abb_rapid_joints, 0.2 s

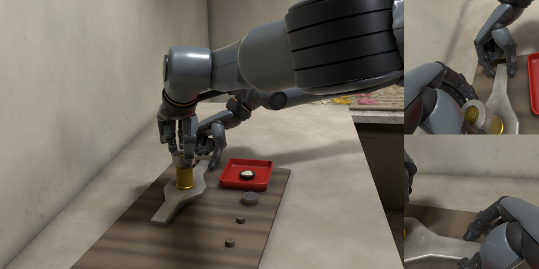R joints 48 21 -53 70 42 -43 61, 686 48 824, -9 52 -85, 100 5 -8, 14, tips 17 25 124, 25 65 124, 6 45 63, -13 42 57. L joints 65 61 -75 94 76 -40 11, 660 163 893, 0 1 -100, -77 64 1, 38, tips 16 -17 123, 26 -72 124, 6 -72 124, -14 -43 56. Torso joints 648. Base. Camera 193 833 1230, 50 -80 -34, -85 -52 -4
T_ROB_R: MoveAbsJ [47.6,20.6,-53.0,69.9,42.4,-43.1,60.7], vmax, fine, tool0;
T_ROB_R: g_MoveTo 13.8;
T_ROB_R: Set_thumb [17.2,24.5,123.6];
T_ROB_R: Set_index [25.1,64.8,124.4];
T_ROB_R: Set_middle [5.6,44.9,63.0];
T_ROB_R: Set_ring [-13.5,42.3,56.9];
T_ROB_L: MoveAbsJ [64.8,60.9,-75.2,94.1,76.5,-39.7,10.9], vmax, fine, tool0;
T_ROB_L: g_MoveTo 38.1;
T_ROB_L: Set_thumb [16.4,-17.5,123.3];
T_ROB_L: Set_index [25.8,-72.3,124.5];
T_ROB_L: Set_middle [5.6,-71.9,124.2];
T_ROB_L: Set_ring [-13.6,-42.9,56.4];
Set_torso [648.1];
Set_base [0.0,0.0,0.0];

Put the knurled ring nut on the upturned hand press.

T_ROB_R: MoveAbsJ [47.7,20.5,-53.1,69.4,42.8,-42.7,60.1], vmax, fine, tool0;
T_ROB_R: g_MoveTo 0.0;
T_ROB_R: Set_thumb [19.6,51.1,115.1];
T_ROB_R: Set_index [23.3,41.1,114.6];
T_ROB_R: Set_middle [5.6,45.0,62.8];
T_ROB_R: Set_ring [-13.3,41.6,57.6];
T_ROB_L: MoveAbsJ [65.2,56.7,-70.3,84.4,98.6,-46.3,-25.1], vmax, fine, tool0;
T_ROB_L: g_MoveTo 23.1;
T_ROB_L: Set_thumb [19.2,-34.6,120.4];
T_ROB_L: Set_index [25.8,-66.3,123.5];
T_ROB_L: Set_middle [4.6,-65.9,123.2];
T_ROB_L: Set_ring [-13.5,-43.0,56.4];
Set_base [-0.1,0.0,0.0];
